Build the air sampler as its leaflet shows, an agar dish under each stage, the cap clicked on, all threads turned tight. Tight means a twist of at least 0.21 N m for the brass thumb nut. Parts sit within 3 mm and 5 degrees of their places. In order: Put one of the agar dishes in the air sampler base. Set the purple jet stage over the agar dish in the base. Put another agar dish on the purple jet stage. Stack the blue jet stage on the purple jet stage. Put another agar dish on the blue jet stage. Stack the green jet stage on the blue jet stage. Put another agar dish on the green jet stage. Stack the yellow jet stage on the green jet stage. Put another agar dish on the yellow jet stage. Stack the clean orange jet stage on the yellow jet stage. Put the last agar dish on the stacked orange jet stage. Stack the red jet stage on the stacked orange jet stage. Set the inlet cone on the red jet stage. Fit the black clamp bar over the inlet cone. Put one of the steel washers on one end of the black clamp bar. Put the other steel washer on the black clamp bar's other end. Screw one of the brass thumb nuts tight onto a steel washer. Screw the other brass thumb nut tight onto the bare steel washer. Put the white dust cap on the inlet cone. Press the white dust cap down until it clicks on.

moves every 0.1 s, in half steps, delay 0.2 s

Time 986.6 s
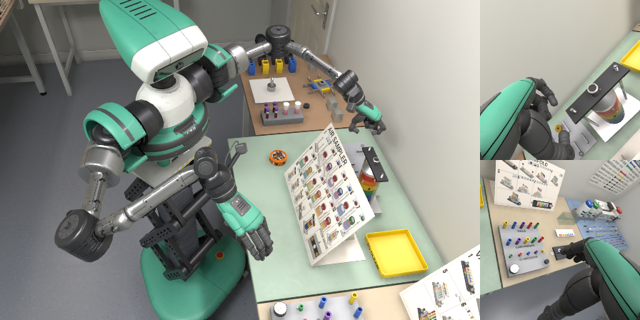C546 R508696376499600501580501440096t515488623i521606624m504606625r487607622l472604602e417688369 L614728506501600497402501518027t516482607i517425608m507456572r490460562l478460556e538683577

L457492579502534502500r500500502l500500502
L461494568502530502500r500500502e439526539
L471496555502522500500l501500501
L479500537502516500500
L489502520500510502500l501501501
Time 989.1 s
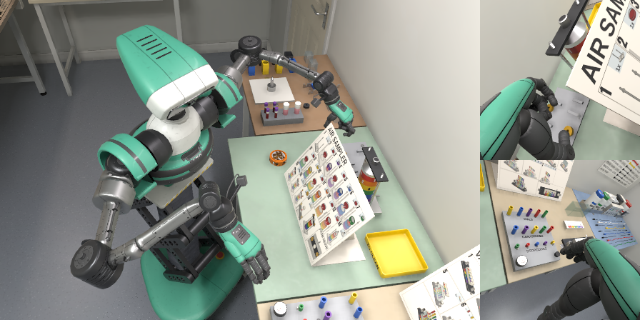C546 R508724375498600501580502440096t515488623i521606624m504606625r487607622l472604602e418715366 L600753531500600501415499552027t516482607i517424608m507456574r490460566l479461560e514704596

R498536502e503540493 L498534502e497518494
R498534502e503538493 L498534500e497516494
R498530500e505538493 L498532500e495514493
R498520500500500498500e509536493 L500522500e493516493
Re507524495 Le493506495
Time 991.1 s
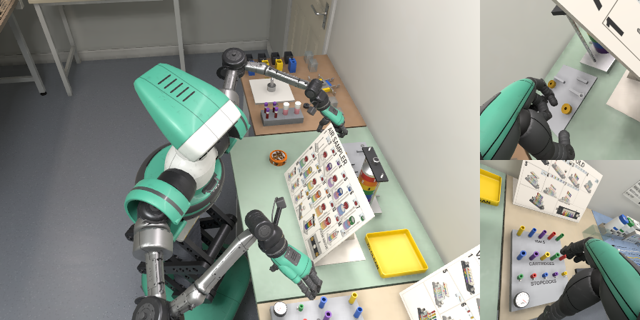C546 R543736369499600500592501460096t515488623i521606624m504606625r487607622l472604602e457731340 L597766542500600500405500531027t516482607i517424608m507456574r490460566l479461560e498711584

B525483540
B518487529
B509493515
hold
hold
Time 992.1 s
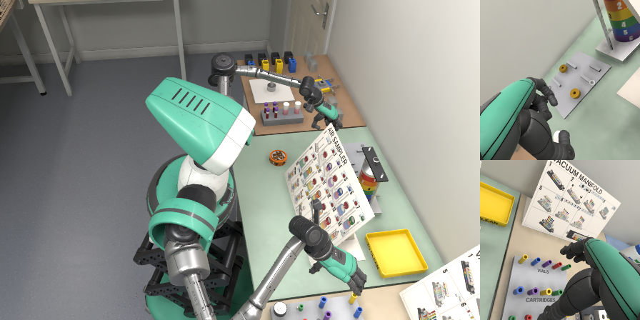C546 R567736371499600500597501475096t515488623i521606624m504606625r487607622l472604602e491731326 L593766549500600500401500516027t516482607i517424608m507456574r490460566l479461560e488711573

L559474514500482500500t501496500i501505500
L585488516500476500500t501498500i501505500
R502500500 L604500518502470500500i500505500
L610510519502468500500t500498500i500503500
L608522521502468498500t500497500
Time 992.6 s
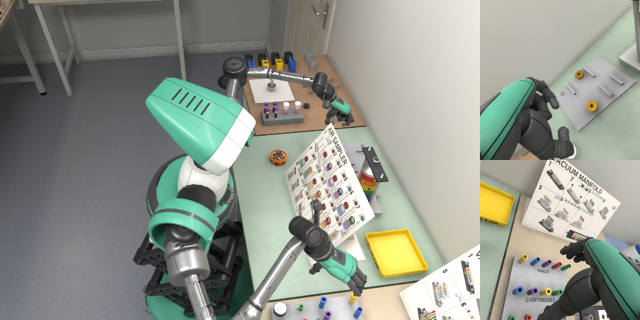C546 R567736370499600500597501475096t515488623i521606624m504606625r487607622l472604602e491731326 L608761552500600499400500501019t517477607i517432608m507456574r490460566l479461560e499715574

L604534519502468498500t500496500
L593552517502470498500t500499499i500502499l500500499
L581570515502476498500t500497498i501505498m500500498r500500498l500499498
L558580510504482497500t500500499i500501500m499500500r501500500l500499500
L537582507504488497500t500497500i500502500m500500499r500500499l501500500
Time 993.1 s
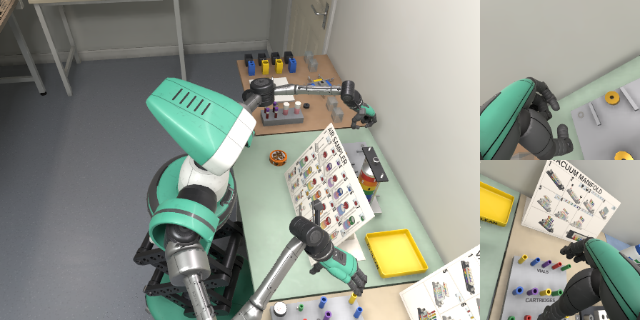C546 R567736370499600500597501475096t515488623i521606624m504606625r487607622l472604602e491731326 L635771557499600499404499473013t517474606i517435607m507456574r490460566l479461559e526733567

L519568505t500500501i499497501m500500501r500500501l500500501
L507550503
L500526500
L500508500500498500500
Le502492500
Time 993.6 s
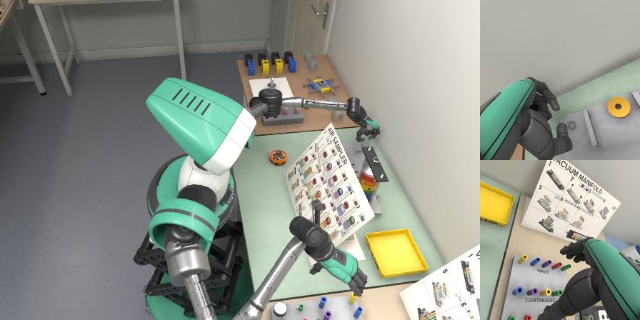C546 R567736370499600500597501475096t515488623i521606624m504606625r487607622l472604602e491731326 L642788559500600500406500466012t517472606i517434608m506456574r490460566l479461560e534741561

L500500500500500500500
hold
L498502500
L495508505
L491516507
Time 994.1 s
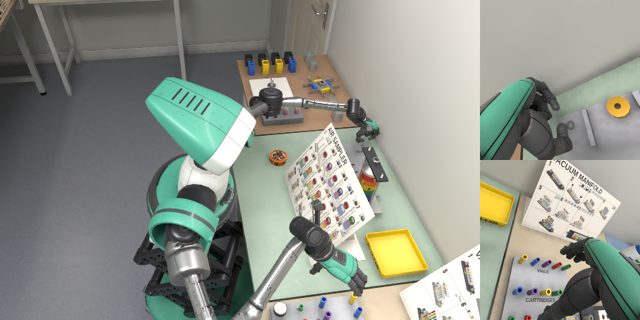C546 R567736370499600500597501475096t515488623i521606624m504606625r487607622l472604602e491731326 L642789558500600500406500466012t517472606i517434608m506456574r490460566l478461560e534740561

L493522505
L496522503
L498524500
L500524500
L500520500
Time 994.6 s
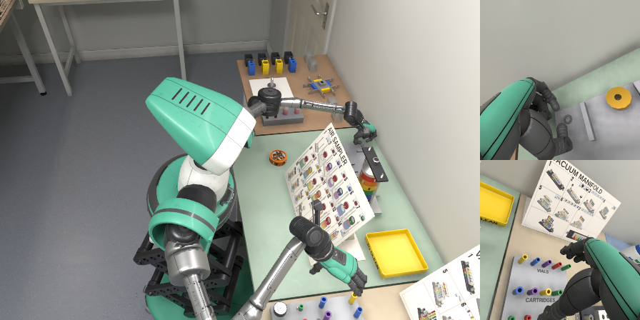C546 R567736370499600500597501475096t515488623i521606624m504606625r487607622l472604602e491731326 L640794560500600500406500466012t517472606i517434608m506456574r490460566l478461560e533741561

L498512500
L498506500
Li500500501
hold
hold
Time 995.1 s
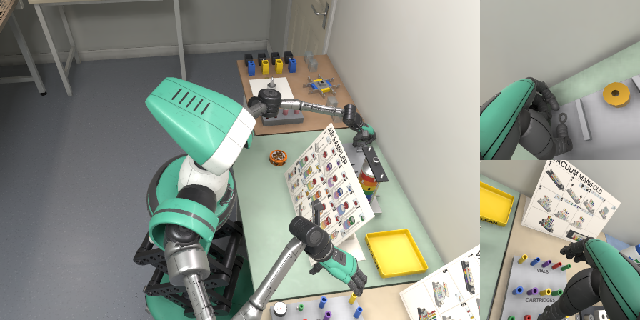C546 R567736370499600500597501475096t515488623i521606624m504606625r487607622l472604602e491731326 L641797560500600500406500466012t517472606i517434607m506456574r490460566l478461560e533742561

Lt501495500i501504501
Li500504501
Li500505500
Lt500498500i500505500
hold
Lt500499500i501504500
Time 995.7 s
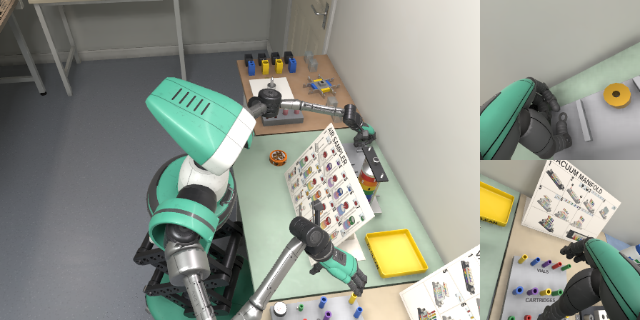C546 R567736370499600500597501475096t515488623i521606624m504606625r487607622l472604602e491731326 L641797560501600500406501466006t518468606i518437607m506456574r490460566l478461560e533742561

Lt500498500i501505500
Lt500498500
Lt500497500i500504500
Lt500501500i499500500
Lt500500499i500502499r500500499l500500499
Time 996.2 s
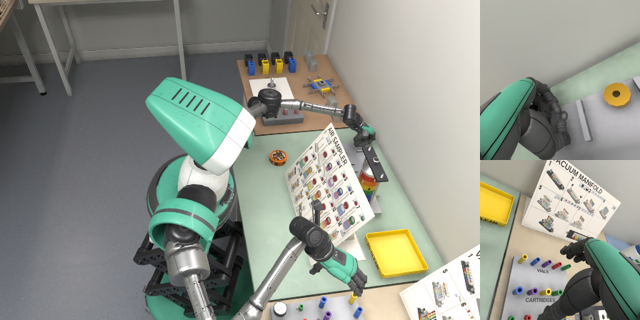C546 R567736370499600500597501475096t515488623i521606624m504606625r487607622l472604602e491731326 L641797560501600500406501466002t518465607i519441608m506456574r490460566l478461560e533742561

Lt501498498i501504498m500500497r500500497l501500497
L498492500
L498472498t500497499m500500497r500500497l501500497
L500442498m500500497r500500497
L497418494m500500497r500500497l500500498
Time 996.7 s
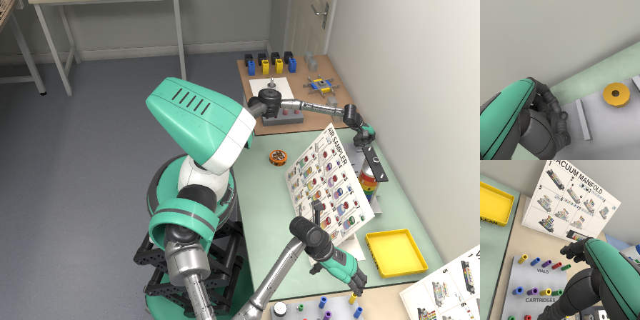C546 R567736370499600500597501475096t515488623i521606624m504606625r487607622l472604602e491731326 L640796560500600500406500466002t518466606i519441607m506456571r490460563l479461557e533742561

L496402488500502500500i500503499m500500497r500500497l500500498
L496396484t500498499i500502500m500500497r500499498l500499498
L495396477500504500500m500500499l500499499
L493396469500506500500r500499500l500499500
L490400459500506502500i500503499m500500501r500499501l500500501
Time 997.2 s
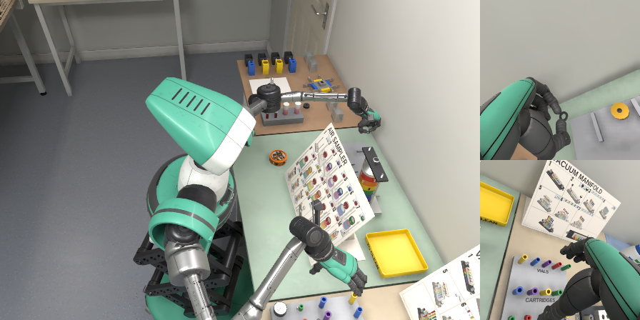C546 R567736370499600500597501475096t515488623i521606624m504606625r487607622l472604602e491731326 L640775557500600500406500466002t518466606i518441608m507456567r490460559l479460554e533737562

L486406447500506502500
L483416436500508500500
L479424426500510500500e518484487
L478436416500512500500t501496499i501503498e522484485
L475448409500512502500t500497499
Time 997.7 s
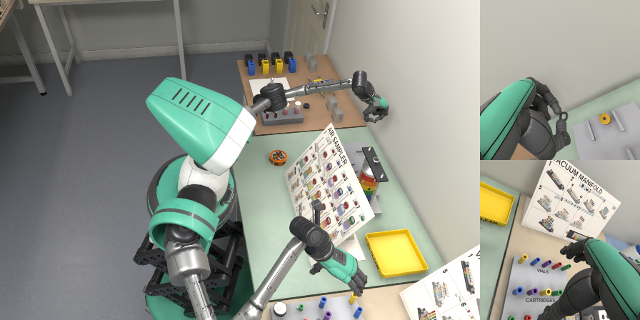C546 R567736370499600500597501475096t515488623i521606624m504606625r487607622l472604602e491731326 L636747543500600500404500473002t518466606i518442608m507456567r490458560l478460554e537733559

L474462403500512502500
L473472399500514500500t500496498i500504498r499500499
L474484403500514500500m500500499l500500499
L475492411498512500500i501504498m500500498r500499498
L480502428498510500500l500499498
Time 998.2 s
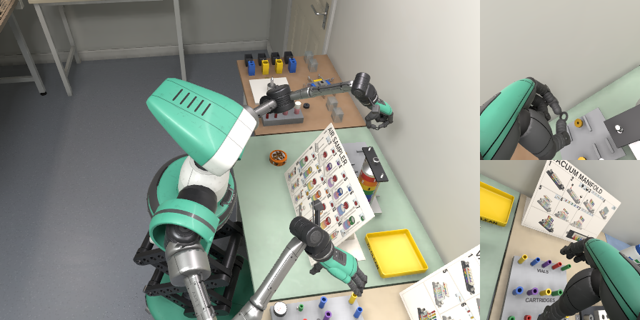C546 R567736370499600500597501475096t515488623i521606624m504606625r487607622l472604602e491731326 L630736517500600501401500485002t518466607i518442608m507456567r490459560l478460554e544731554

L487516451500508502500
L492518475
L497510490t500497499i500503499l501500501
Lm500500501r500501501
Lm500500502r500501502l501501502
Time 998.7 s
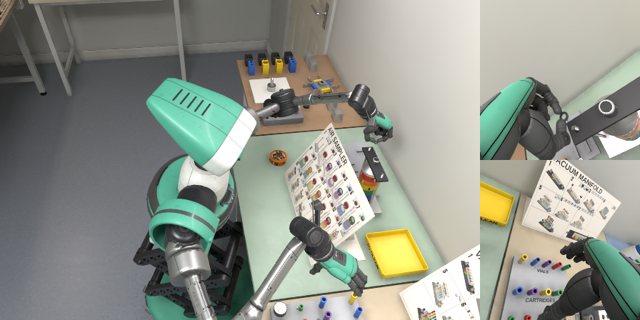C546 R567736370499600500597501475096t515488623i521606624m504606625r487607622l472604602e491731326 L626738503500600501400500491002t518466607i519442608m507456565r490458558l478459552e547733550

hold
L494504501
L484514504
L482520505
L486520504
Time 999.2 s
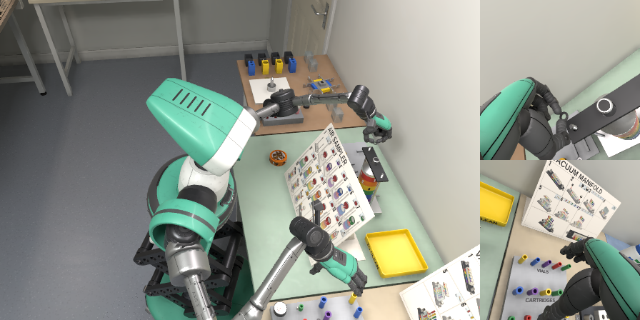C546 R567736370499600500597501475096t515488623i521606624m504606625r487607622l472604602e491731326 L625738503499600501400500491002t517466607i518442608m507456567r490459560l479460554e547733550

L492518503
L496512503
L500508500
L500506500e495496505
L500506500
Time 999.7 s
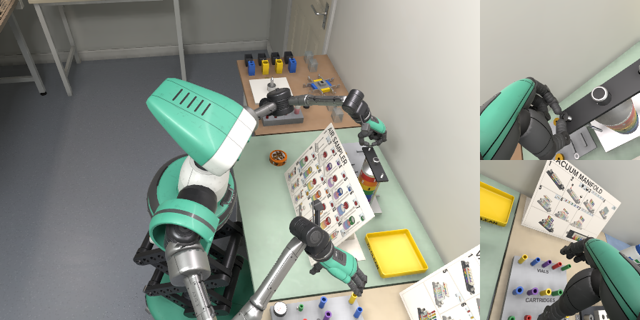C546 R567736370499600500597501475096t515488623i521606624m504606625r487607622l472604602e491731326 L622743504500600501400500491002t517466607i518442608m507456567r490459560l479460554e544735554

hold
hold
L500498500
hold
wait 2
L498498500
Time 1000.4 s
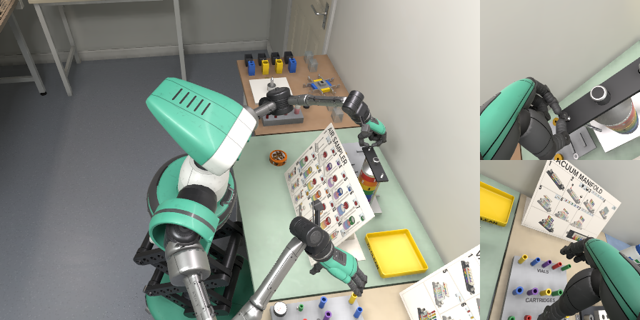C546 R567736370499600500597501475096t515488623i521606624m504606625r487607622l472604602e491731326 L623744504500600501400500491002t517466607i518442608m507456567r490459560l479460554e543734554

hold
hold
L498504500
L498510500
L500512500
L500512500
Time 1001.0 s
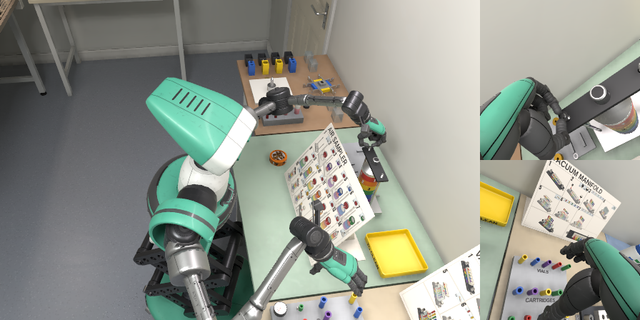C546 R567736370499600500597501475096t515488623i521606624m504606625r487607622l472604602e491731326 L622745504500600501400500491002t517465607i518442609m507456567r490459560l479460554e543734554

L500510500
L498506500
hold
L500500500
hold
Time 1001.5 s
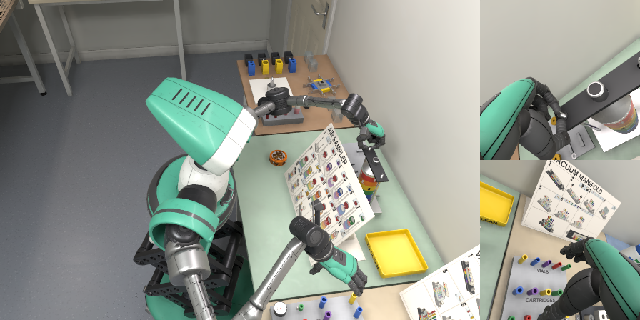C546 R567736370499600500597501475096t515488623i521606624m504606625r487607622l472604602e491731326 L622747504500600501400500491002t517465607i518442609m507456567r490459560l479460554e542735555

hold
Lt500499500i500502499
Lt500500499i500501500
Lt500501500i500499500
Lt500502500i500498500
Lt500503500i500497500
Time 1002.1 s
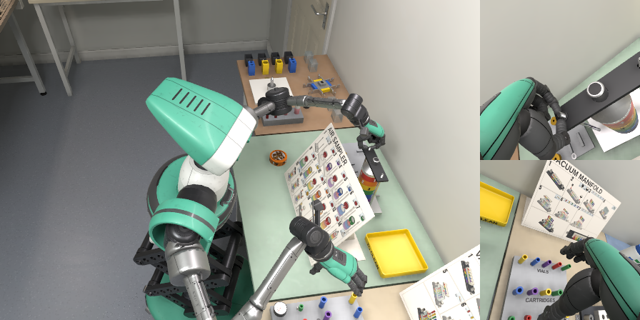C546 R567736370499600500597501475096t515488623i521606624m504606625r487607622l472604602e491731326 L622747504500600501400500491002t517466607i518442608m507456567r490459560l479460554e542735555

Lt500504500i499496500
Lt500506501i499493499m500500503r500500502l500500502
Lt500504500m500500505
Lm500500505r500500503
Li500499500l500500502
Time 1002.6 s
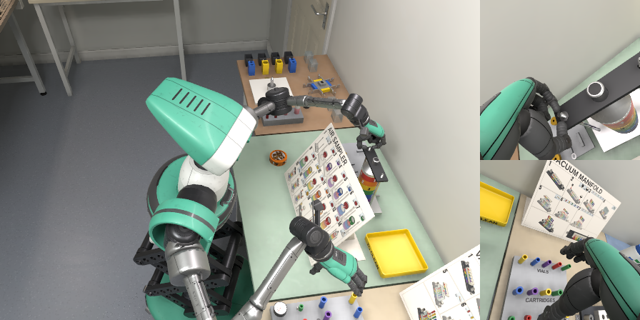C546 R567736370499600500597501475096t515488623i521606624m504606625r487607622l472604602e491731326 L622747504500600501400500491008t517469607i518438608m507456567r490459560l479460555e542735555

L498488500m500500502r500500502
L498468502r500500502l500500502
L498458516504510499500
L494462539514526496500r500501501l500501501
L489474562521540495500r500501501
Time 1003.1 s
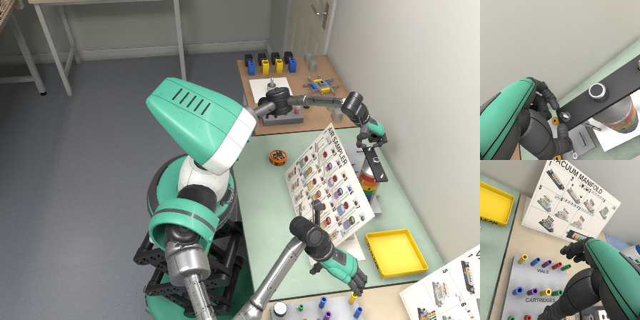C546 R567736370499600500597501475096t515488623i521606624m504606625r487607622l472604602e491731326 L622744504500600500400500491013t517473607i517433608m507456574r490459564l478460558e543734555

L485488577525550492500
L483504579525556490500l501500501
L482516571524556486500
L481526561524556484500
L481536549524556482500
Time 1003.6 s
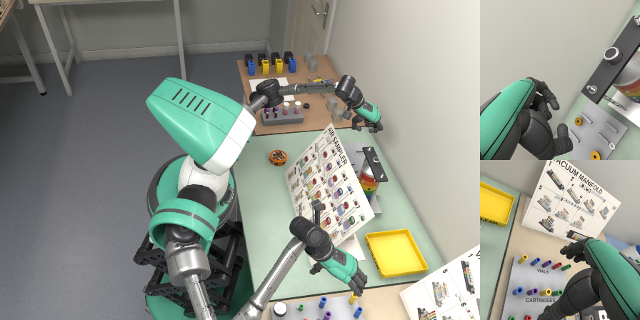C546 R567736370499600500597501475096t515488623i521606624m504606625r487607622l472604602e491731326 L620739519507598516403503524013t517473607i517433608m507456574r490460566l478461559e531730564

L481550537519558479500
L480566527517558477500e414460520
L480580515515556476500
L482592503511554476500
L483600494509548479500
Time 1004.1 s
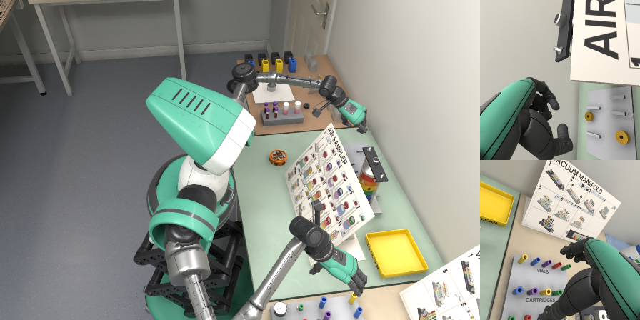C546 R567736370499600500597501475096t515488623i521606624m504606625r487607622l472604602e491731326 L616751533538589526434507574013t517473607i517433608m507456574r490460566l479461560e507720573

L486600488505538481500
L488594484504530483500
L491586481503522490500
L493570483503514493500
L496552484501508496500
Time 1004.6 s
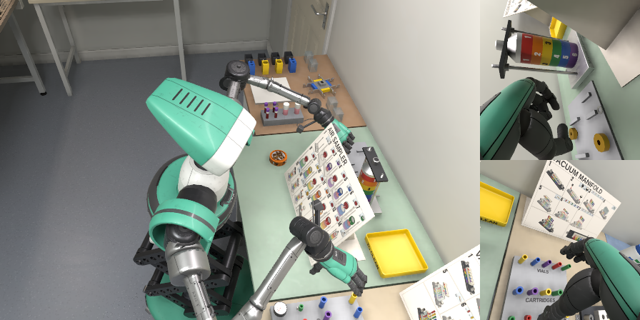C546 R567736370499600500597501475096t515488623i521606624m504606625r487607622l472604602e491731326 L612776531562577513469509595013t517473607i517433608m507456574r490460566l479461560e500720574

L496530488
L497512494
hold
hold
hold
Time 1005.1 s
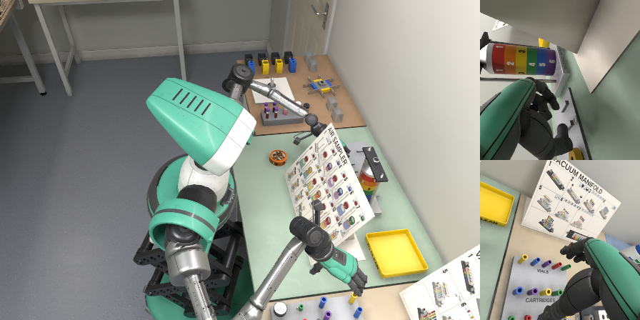C546 R567736370499600500597501475096t515488623i521606624m504606625r487607622l472604602e491731326 L612788528565575509476509597013t517473607i517433608m507456574r490460566l479461560e503723574

L504498499497498510500
L508498501497496523500
L510498501495494535500
L512498500492492542500
L516498502491490548500
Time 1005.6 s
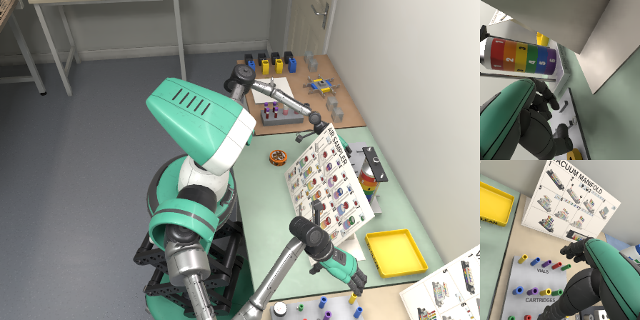C546 R567736370499600500597501475096t515488623i521606624m504606625r487607622l472604602e491731326 L612788528556582509473508596013t517473607i517433608m507456574r490460566l479461560e505723574

L518498501491490552500
L516498500491492550500
L514498500492494544500
L510500501495496533500
L506500501495498523500
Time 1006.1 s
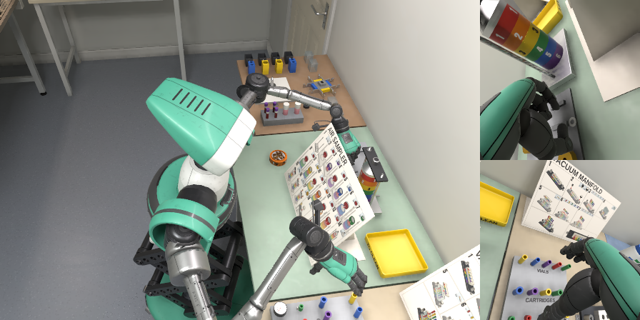C546 R567736370499600500597501475096t515488623i521606624m504606625r487607622l472604602e491731326 L615789528515599503463503593013t517473607i517433608m507456574r490460566l479461560e520730570

L502498500498498512500
L502498500
hold
L500500500
hold
hold
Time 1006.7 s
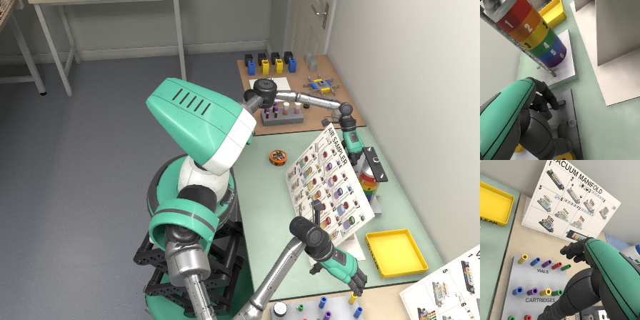C546 R567736370499600500597501475096t515488623i521606624m504606625r487607622l472604602e491731326 L616789527500600500461500592013t517473607i517433608m507456574r490460566l479461560e528734566

hold
L500502502
hold
L500500500
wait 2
L496512501
L496526503
L496530503
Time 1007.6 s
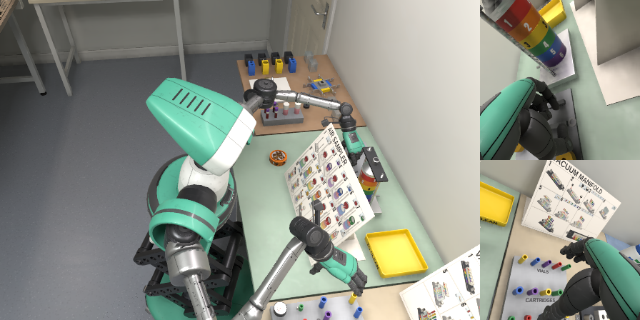C546 R567736370499600500597501475096t515488623i521606624m504606625r487607622l472604602e491731326 L616789528500600500461500592013t517473607i517433608m507456574r490460566l479461560e528734566

L498526502
L500522500
L500514500
L498508500
hold
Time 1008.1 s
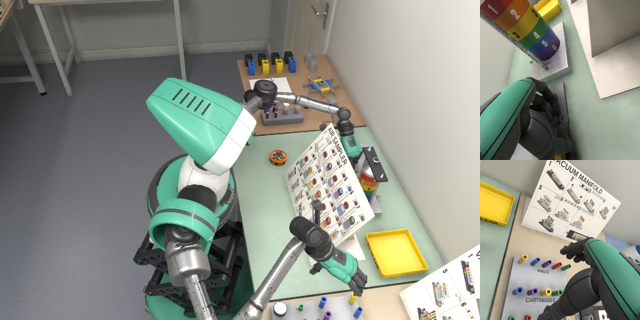C546 R567736370499600500597501475096t515488623i521606624m504606625r487607622l472604602e491731326 L615796528500600500461500592013t517473607i517433607m507456574r490460566l479461560e528735566

Li500500501
hold
hold
L498506500
L496504501
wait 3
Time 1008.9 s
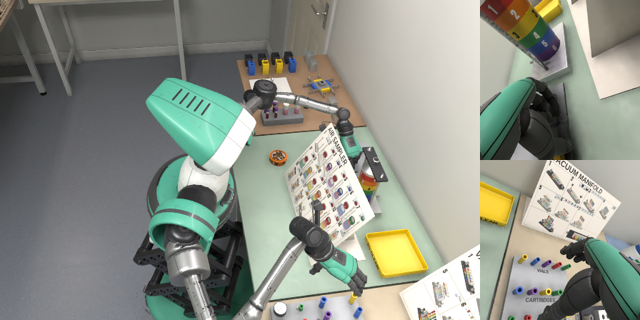C546 R567736370499600500597501475096t515488623i521606624m504606625r487607622l472604602e491731326 L615796528501600499461501592013t517473607i517433608m507456574r490460566l479461560e528735566

Lt500495500i500505500
hold
Li500505500
Li500505500
Lt500499500i501505500
Lt500498500i500505500
Lt500497500i500505500
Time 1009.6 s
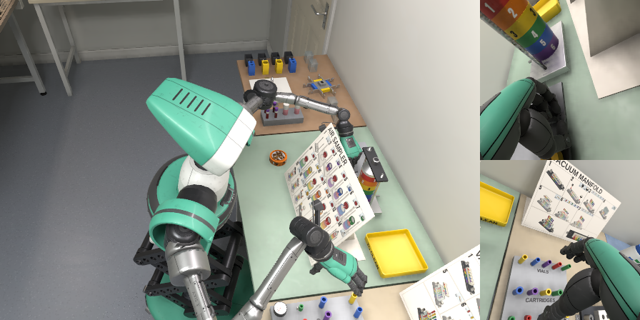C546 R567736370499600500597501475096t515488623i521606624m504606625r487607622l472604602e491731326 L615797528500600500461500592005t517468607i518439608m507456574r490460566l479461560e528735566

Lt500500499i500501499
Lt501497497i501503497m500500498r500500498l500500498
Lm500500497r500500497
L500488500t501495498i501505498m500500497l500500497
L500466500t500496498m500500497r500500497
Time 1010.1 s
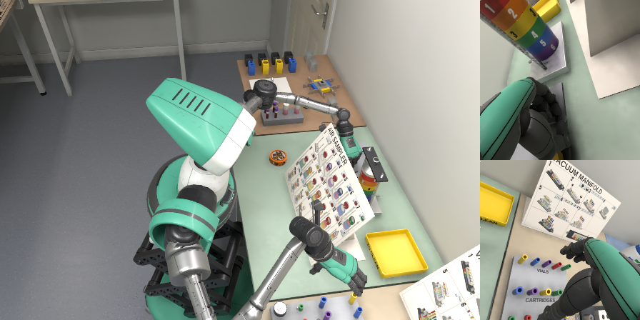C546 R567736370499600500597501475096t515488623i521606624m504606625r487607622l472604602e491731326 L615796528500600500461500592004t517468607i518443608m507456573r490460565l479461559e528735566

L500442500m500500497r500500497l501500498
L500420500m500500497l501499498
L500406500m500500497r499500497l500500498
L500398500m500500497l500500498
L501394496e508480497
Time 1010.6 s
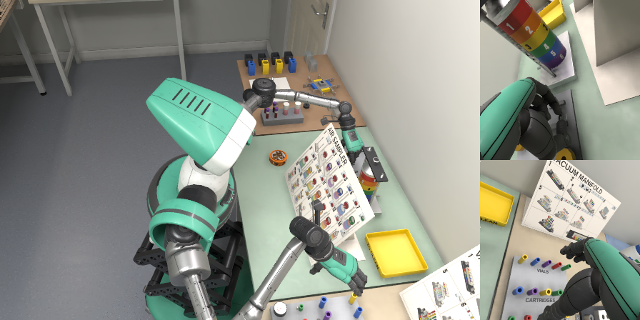C546 R567736370499600500597501475096t515488623i521606624m504606625r487607622l472604602e491731326 L615785528500600500461500592003t518467607i518442609m507456568r491460561l479460556e527733566

L503394492500496500500m500499498r500499499l500499498
L505396481500488500500
L508400469500480502500
L510410456500472502500r500499499
L510424446502468500500
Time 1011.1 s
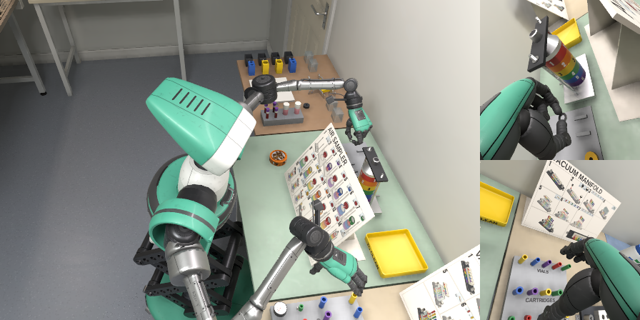C546 R567736370499600500597501475096t515488623i521606624m504606625r487607622l472604602e491731326 L615757526500600500457500590003t518467607i518442609m507455564r490459558l478459553e529728566

L512442442502464500500
L514456441500464500500
L514468441500464498500
L514478441500462498500
L512484442500462500500e523490480
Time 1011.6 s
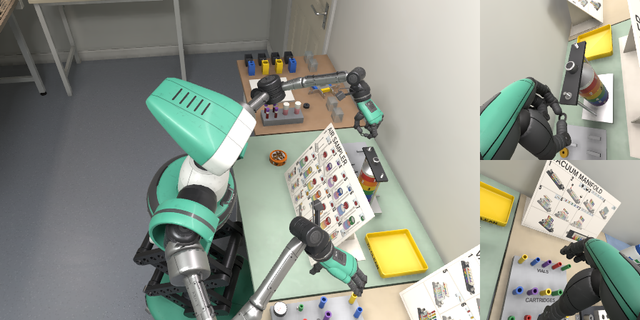C546 R567736370499600500597501475096t515488623i521606624m504606625r487607622l472604602e491731326 L618738512499600500432499574003t518467607i518442609m507455564r490458557l478459552e535726561

L512488440500464500500e525486478
L512490440500464500500
L514496441500462500500
L514498441500464498500
L512500442500464498500
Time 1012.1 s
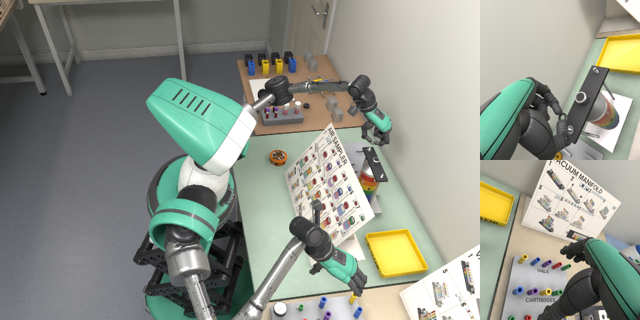C546 R567737370499600500597501475096t515488623i521606624m504606625r487607622l472604602e491732326 L622734496499600500411499546003t518467607i518442609m507455564r490458557l478459552e542723555

L512502442500462500500
L512502442500462500500
L512504444500466500500t499497498i501506496r500499500
L511504450500468498500
L508508460502474498500
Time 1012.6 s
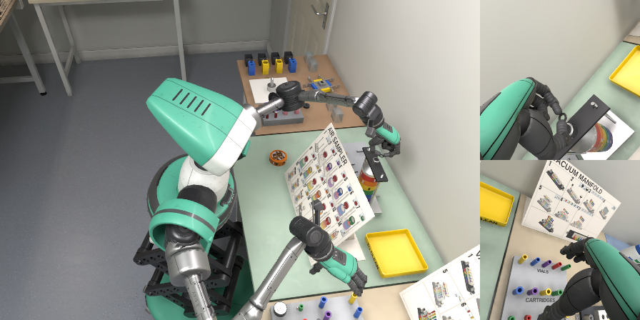C546 R567736370499600500597501475096t515488623i521606624m504606625r487607622l472604602e491731326 L626734482500600500401500516003t518467607i518442609m507455564r490458557l478459552e552721544

L506512471502482500500
L503512481500488500500
hold
hold
hold
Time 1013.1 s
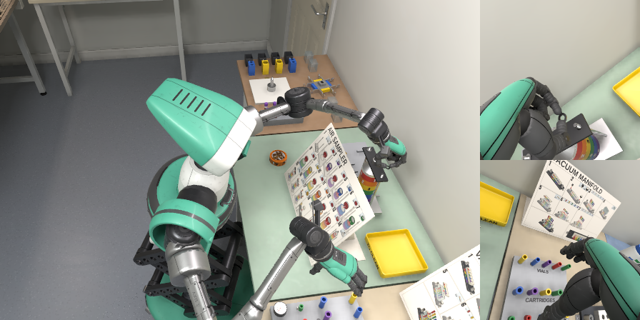C546 R567736370499600500597501475096t515488623i521606624m504606625r487607622l472604602e491731326 L628737471500600500400500492004t518467607i518442608m507455564r490458558l478459552e558720534

L492510499
L486522498
L488528500
L494524499
L498518498
